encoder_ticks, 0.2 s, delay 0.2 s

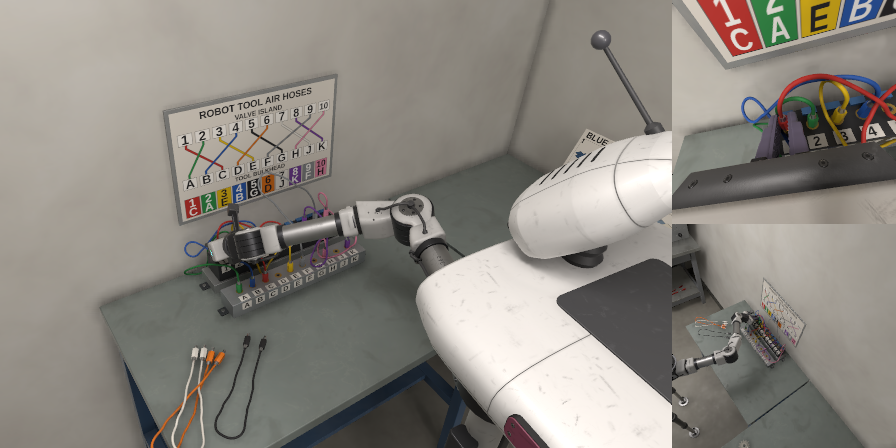R joints 18 99 -107 87 -136 55 85, 943 250 125, 80 11 -58, 13 -99 0, 12. Torso joints 620. Base. Camera -142 542 1025, 69 -41 -60, -47 -88 6
2251,3180,831,3035,496,2676,3014,12,620,0,0,2048

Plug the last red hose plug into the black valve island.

2252,3171,827,3032,486,2671,3016,0,620,0,0,2048
